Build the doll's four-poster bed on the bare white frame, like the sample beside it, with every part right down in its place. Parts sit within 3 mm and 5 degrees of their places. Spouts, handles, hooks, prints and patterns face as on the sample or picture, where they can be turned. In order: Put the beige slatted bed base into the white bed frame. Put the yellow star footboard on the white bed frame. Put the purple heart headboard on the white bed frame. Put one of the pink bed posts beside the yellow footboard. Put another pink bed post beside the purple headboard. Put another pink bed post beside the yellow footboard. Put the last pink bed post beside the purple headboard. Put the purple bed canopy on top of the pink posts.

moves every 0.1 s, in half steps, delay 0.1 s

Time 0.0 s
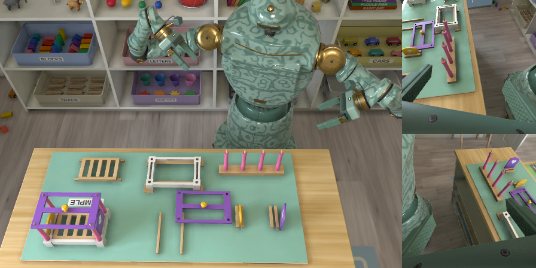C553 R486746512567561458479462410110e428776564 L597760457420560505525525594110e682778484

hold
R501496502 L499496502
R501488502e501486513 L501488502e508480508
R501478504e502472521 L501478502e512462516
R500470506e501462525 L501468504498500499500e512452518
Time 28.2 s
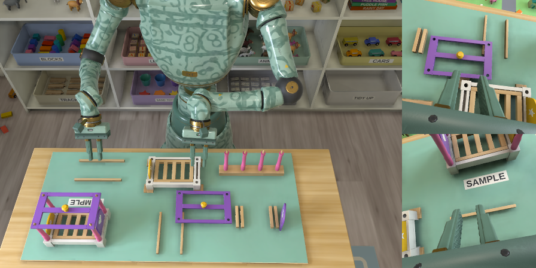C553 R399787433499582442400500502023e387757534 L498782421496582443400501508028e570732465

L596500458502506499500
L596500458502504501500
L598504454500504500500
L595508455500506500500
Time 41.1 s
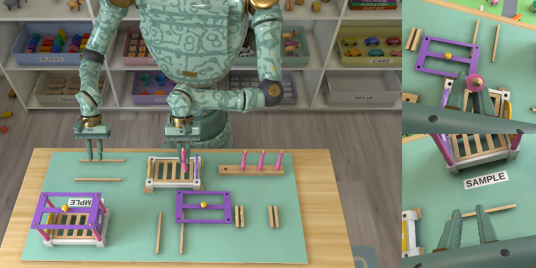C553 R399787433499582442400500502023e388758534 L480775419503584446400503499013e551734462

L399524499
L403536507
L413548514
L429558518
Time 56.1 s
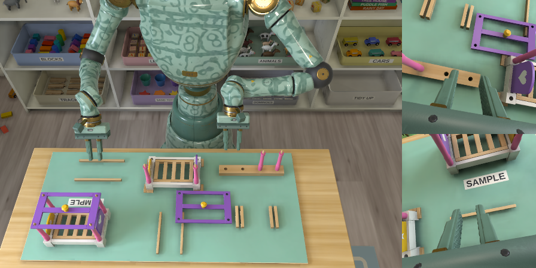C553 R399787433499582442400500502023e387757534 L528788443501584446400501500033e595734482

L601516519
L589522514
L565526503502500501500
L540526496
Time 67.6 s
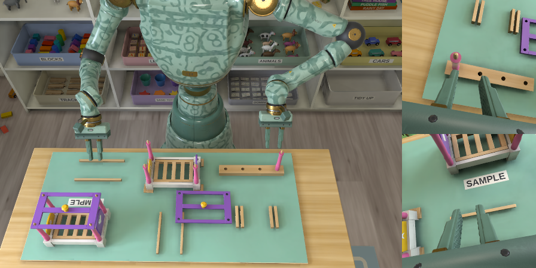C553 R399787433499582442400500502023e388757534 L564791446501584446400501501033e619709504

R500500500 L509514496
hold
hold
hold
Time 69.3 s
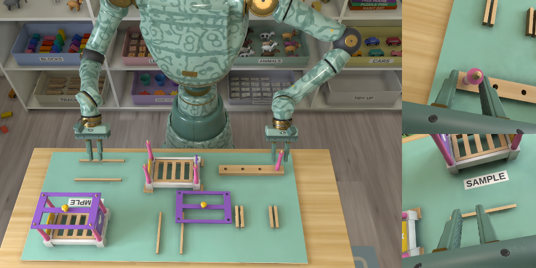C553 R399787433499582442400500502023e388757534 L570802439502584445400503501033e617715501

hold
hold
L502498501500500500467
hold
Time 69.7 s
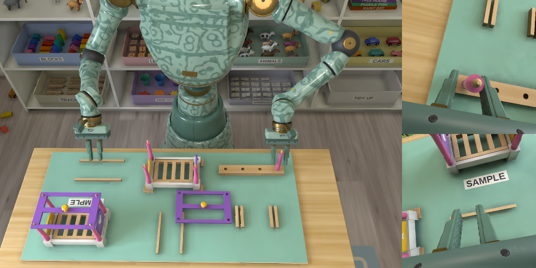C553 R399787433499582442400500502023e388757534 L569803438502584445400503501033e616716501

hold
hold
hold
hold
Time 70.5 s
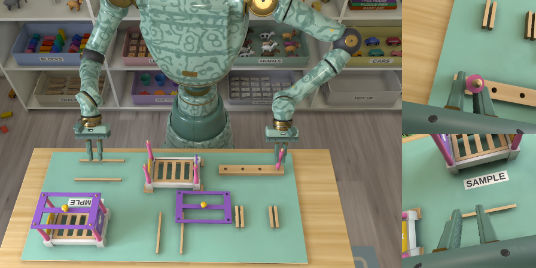C553 R399787433499582442400500502023e388757534 L569799438502584445400503501013e617713501

L423454508
L409466508
L402476509
L402480511e446554448
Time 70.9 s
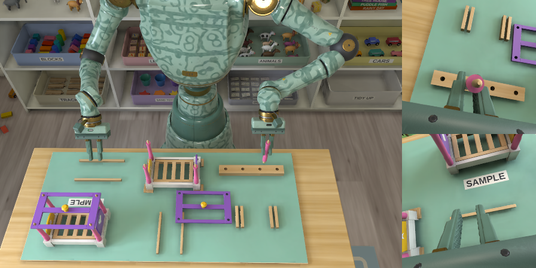C553 R399787433499582442400500502023e388757534 L553789439502584446400503501013e613718496

L402484511
L400490510
L400494510
L398496509501500502500
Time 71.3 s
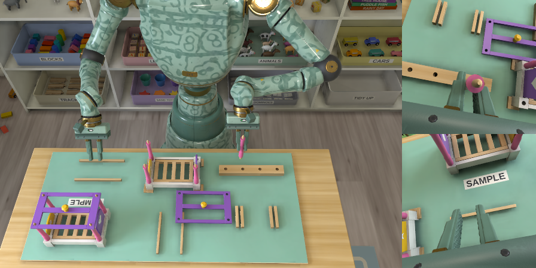C553 R399787433499582442400500502023e388758534 L528786442502584446400503501013e594735483

L398502509
L400506510
L404514511
L414520512
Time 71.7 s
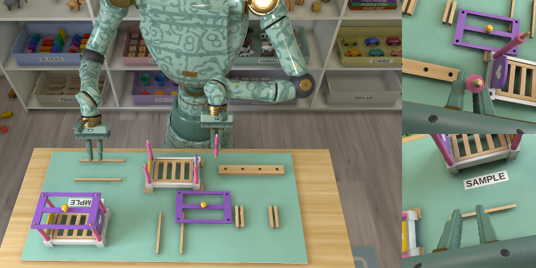C553 R399787433499582442400500502023e388758534 L508787443501585447400502501013e578743478

L438526508
L464526505
L485516502
hold
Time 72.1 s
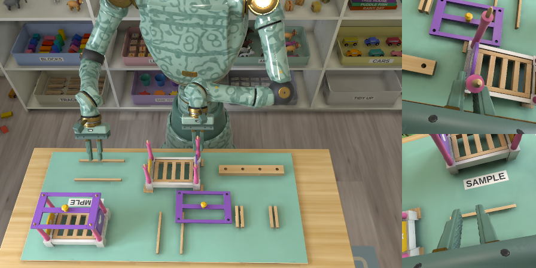C553 R399787433499582442400500502023e388758534 L494793445501585447400502501013e564748477

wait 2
L500500500
hold
L499504504500498500500
L498506506
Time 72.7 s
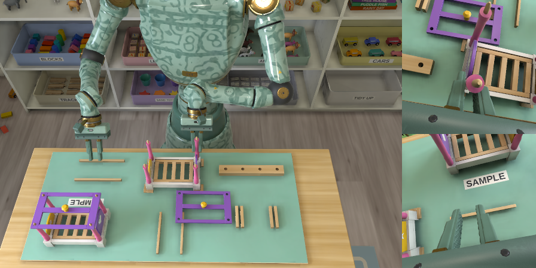C553 R399787433499582442400500502023e388758534 L493794445501585447400502501013e564749477

L499508504
L499510502
L502510501
L502510501
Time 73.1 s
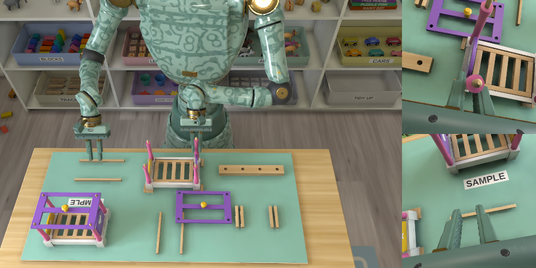C553 R399787433499582442400500502023e388758534 L493795446501585447400502500013e563749478

L499510502
L500512500
L500512500
L500512500
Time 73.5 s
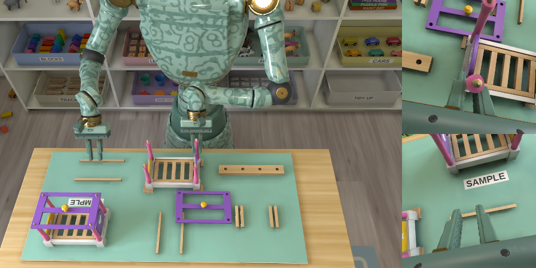C553 R399787433499582442400500502023e388758534 L493798446502585447400502500013e563750478

L500514500
L500514500
L500514500
L500516500
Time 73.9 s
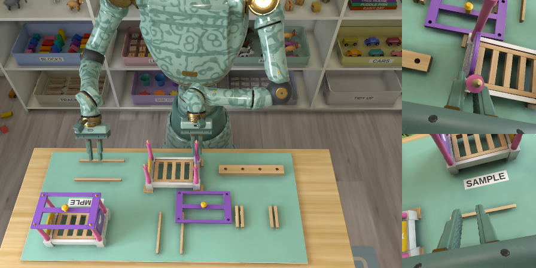C553 R399787433499582442400500502023e388758534 L493800446502584446400502500013e563750478

L501520498
L501526498
L499530498
L499534496
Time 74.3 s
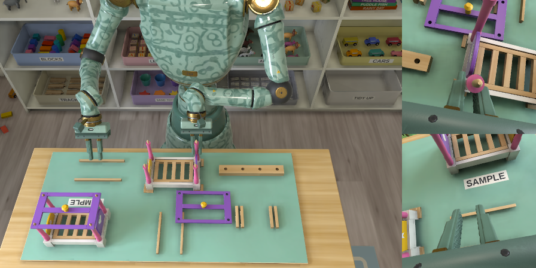C553 R399787433499581442400500502023e388758534 L493800446502584446400502500013e563750478

L499502498500500500500
L500500500504500501500
L501500498504500501500
hold
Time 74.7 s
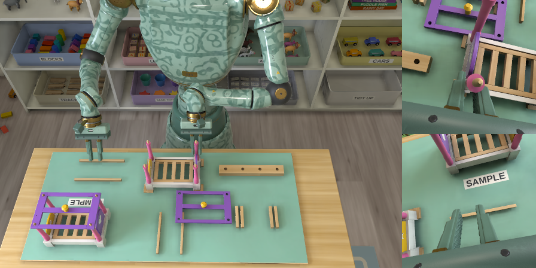C553 R399787432499582442400500502023e388758534 L493800445502584446400502500013e563750478

L500500500
hold
L500500500500500500520
hold
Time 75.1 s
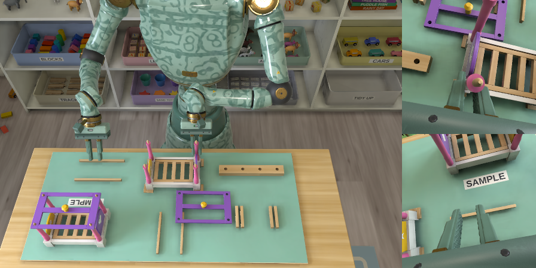C553 R399787433499582442400500502023e387758534 L493800445502584446400502500013e563750478

L499500502
hold
hold
L501488511
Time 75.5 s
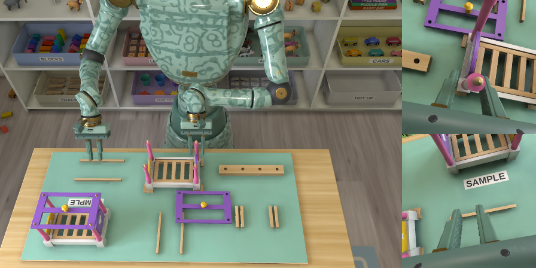C553 R399787433499582442400500502023e388758534 L493800446502584446400502500033e563750478

L501474525
L503462536502500501500
L503456542502500501507
L505442536502502501500
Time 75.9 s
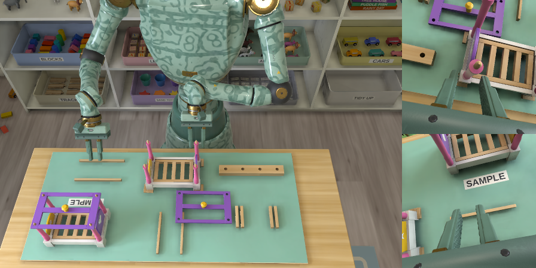C553 R399787433499582442400500502023e388758534 L493794452501585447400502501035e563751480

L506428524504504499500
L508424492509504498500e492494492
L510430457511506499500
L510442426511508499500
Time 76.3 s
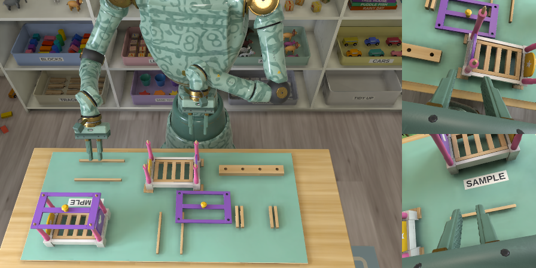C553 R399787433499582442400500502023e388757534 L494778453499587451400501504040e562753482

L510460409511508499500
L507476405513508499500e506464464
L508488401512508501500e500472471
L506504400512510501500e494478476
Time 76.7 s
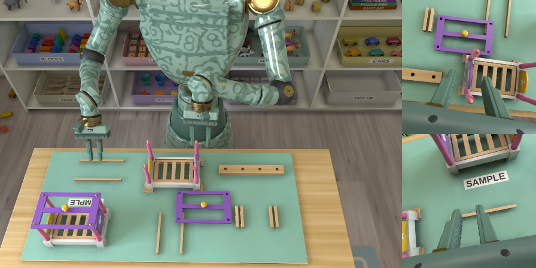C553 R399787433499582442400500502023e388757534 L496771433497591460400501510040e563744472

L506518400513510499500e485480479
L505534406513510499500e478484484
L505550412512510501500
L504566426510508501500
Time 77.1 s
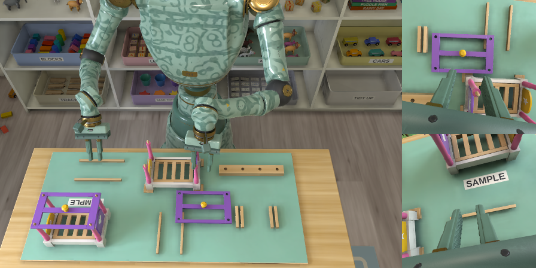C553 R399787433499582442400500502023e388757534 L497776412493595471401498517040e560739467

L502582438508508500500
L501590457506506500500
L501592475504506499500
L499580489502504501500
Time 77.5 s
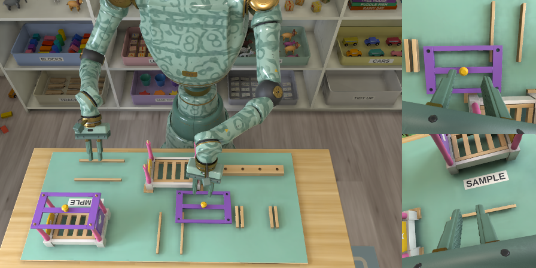C553 R399787433499582442400500502023e388758534 L498794400491597479402496522040e551738465

L499558498500502500500
L499534502
L499514502500500500500
hold
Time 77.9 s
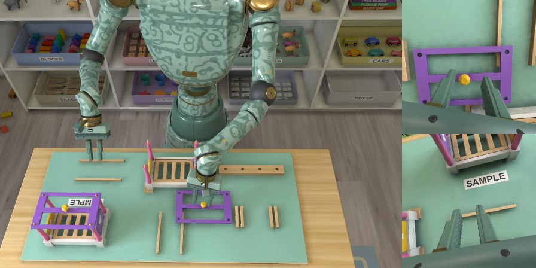C553 R399787433499582442400500502023e388758534 L498805399491597480403496523040e546739466

hold
L505516512497500503500
L509532519494500507500
L506540514494500507500
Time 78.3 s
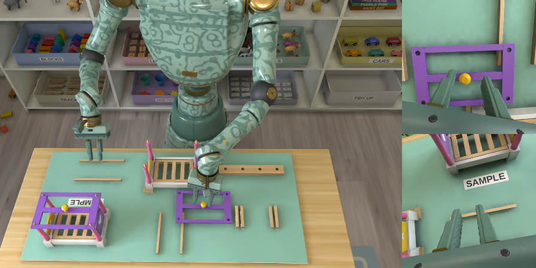C553 R399787433499582442400500502023e388757534 L499808401489597478403494523040e547740467

L502542507
L497536503
L498526501
L499514502
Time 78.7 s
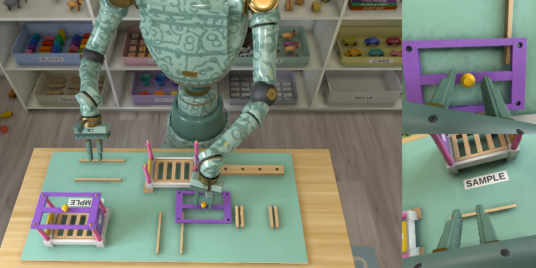C553 R399787433499582442400500502023e388758534 L499816402487596476403493523040e548744470

hold
hold
L500498500500500500460
hold
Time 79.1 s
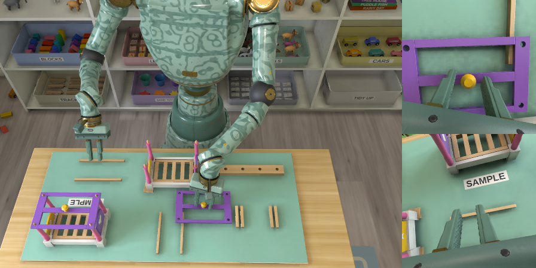C553 R399787433499582442400500502023e388758534 L499817402487596476403493523040e547744470

hold
hold
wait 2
L501478502
L501456502
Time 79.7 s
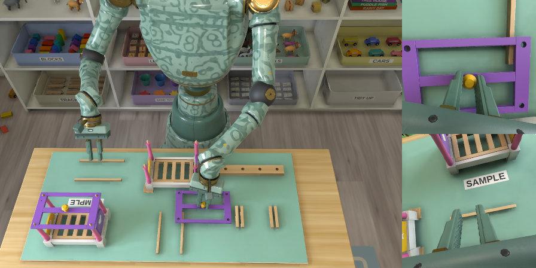C553 R399787433499582442400500502023e388758534 L499817402487596476403493523019e547744470

L501442498
L497432495
L491418487501500498500
L482406481499502496500
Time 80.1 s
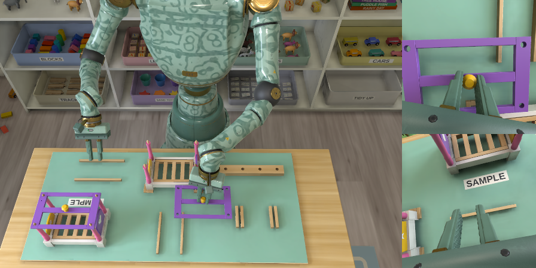C553 R399787433499582442400500502023e388758534 L499805402487596476403493523019e551742468

L470400479499502496500
L462402488499500496500
L453408506499500496500
L447418527499502496500
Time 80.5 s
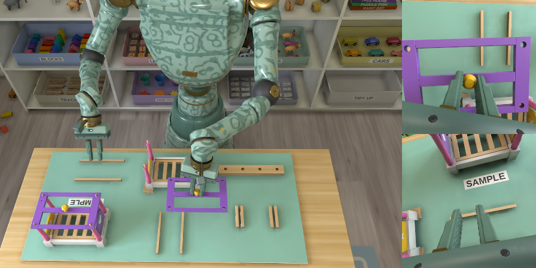C553 R399787433499582442400500502023e388758534 L492784397490596476403496524019e547734462

L444432553
L449448573501500496500
L455464589501500496500
L459476597501502496500
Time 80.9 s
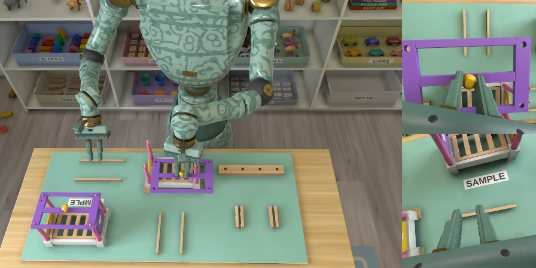C553 R399787433499582442400500502023e388758534 L480769408492597475403499525019e542731461

L464488600
L472498596
L479510575502500499500
L488518551e492518512
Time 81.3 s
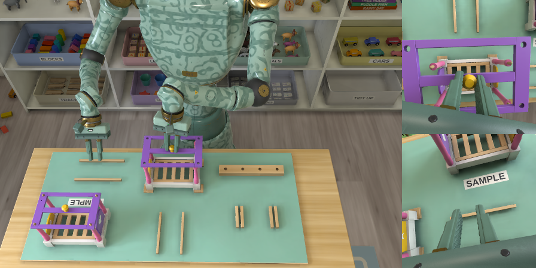C553 R399787433499582442400500502023e388758534 L472765428494597475403501526019e540734462

L495514528
hold
hold
hold
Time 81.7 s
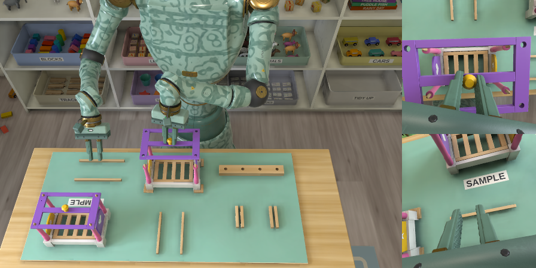C553 R399787433499582442400500502023e388758534 L471767435495597476403501526019e539736464

L498512499
L495526496
L497532497
L498532499
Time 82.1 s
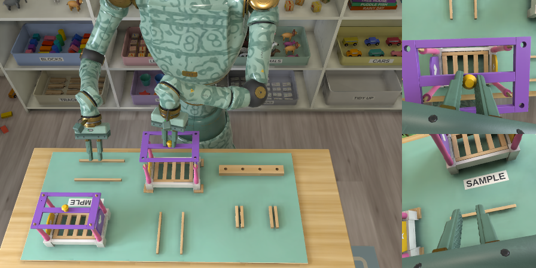C553 R399787433499582442400500502023e388758534 L470771435495597476403501526019e539737465

L499528502
L499520502
L502516501
L502516501
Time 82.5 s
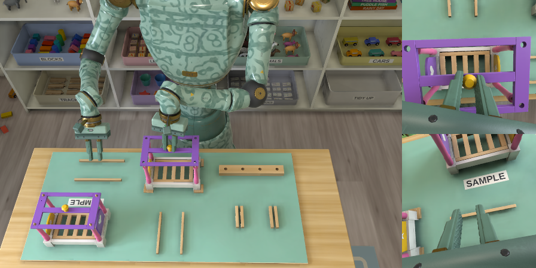C553 R399787433499582442400500502023e388758534 L470777435495597476403501526019e539740467

L500514500
L499514502
L499512502
L499510502
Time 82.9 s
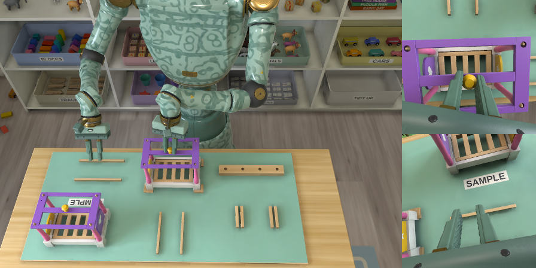C553 R399787433499582442400500502023e388758534 L470781435495597476403501526019e539741468

L502506501
L502504501
hold
hold
L501502502
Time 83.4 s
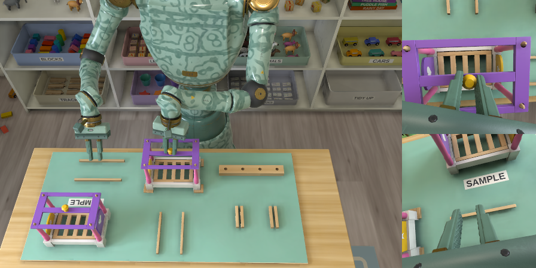C553 R399787433499582442400500502023e388758534 L470782435494597476403501526019e540742469

L503502503
hold
hold
hold
R500500500500500500540 L502502501502500501520
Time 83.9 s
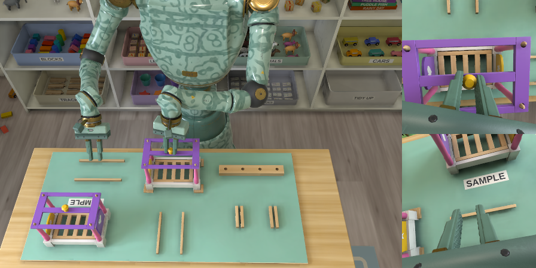C553 R399787433499582442400500502023e388758534 L470782435494597476403501526019e540742469

R500500500500500500540
R500500500500500500540
R500498500500500500540 L500500500
R500498500500500500540
